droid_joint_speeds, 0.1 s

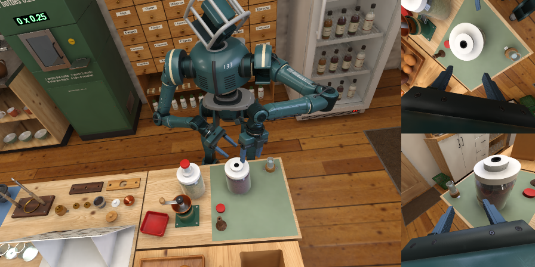R joints 17 26 -55 126 -151 50 2, 346 73 121, 38 79 -48, 91 -42 1, 66. L joints 81 51 -72 113 -99 89 -78, 466 183 236, 24 -14 -96, -62 74 -26, 68. Torso joints 421. Base. Camera 1124 272 1116, -64 -27 -72, -21 96 -17

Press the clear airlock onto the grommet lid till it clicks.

[0.22, -0.76, -0.38, -0.27, -0.33, 0.64, 0.12, 0.43, -0.18, 0.57, 0.24, 0.26, -0.06, -0.42, 1.37, 0.38, 0.001, 0.000, 0.000, 0.00]
